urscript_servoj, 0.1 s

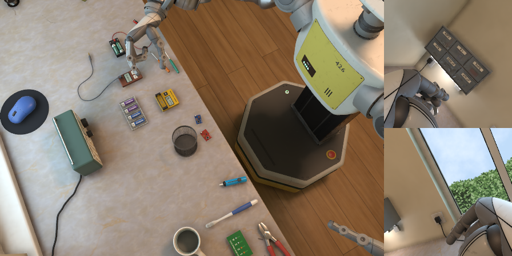R joints 30 54 2 134 67 -61 84, 590 -208 1064, 18 89 -42, 98 -12 16, 37, tips 12 13 134, 16 85 136, 6 47 80, -11 43 72. L joints 9 63 54 130 -107 84 -79, 461 406 1133, 72 -65 -25, -65 -75 7, 104, tips 9 10 133, 25 -112 135, 6 -113 135, -11 -113 131. Torso joints 549. Camera 683 264 1864, -13 -31 -94, -88 47 -3
servoj([0.5238, 0.9485, 0.0311, 2.3359, 1.1621, -1.0591, 1.4625]) # right
rq_move(165) # right
set_thumb([0.012, 0.013, 0.134]) # right
set_index([0.016, 0.085, 0.136]) # right
set_middle([0.006, 0.047, 0.080]) # right
set_ring([-0.011, 0.043, 0.072]) # right
servoj([0.1593, 1.0933, 0.9449, 2.2603, -1.8632, 1.4720, -1.3867]) # left
rq_move(0) # left
set_thumb([0.009, 0.010, 0.133]) # left
set_index([0.025, -0.112, 0.135]) # left
set_middle([0.006, -0.113, 0.135]) # left
set_ring([-0.011, -0.113, 0.131]) # left
set_torso([0.549])

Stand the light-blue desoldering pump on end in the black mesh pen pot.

servoj([0.5760, 0.9477, -0.0519, 2.3176, 1.2290, -1.0397, 1.3108]) # right
rq_move(191) # right
set_thumb([0.014, 0.023, 0.134]) # right
set_index([0.016, 0.080, 0.135]) # right
set_middle([0.006, 0.047, 0.081]) # right
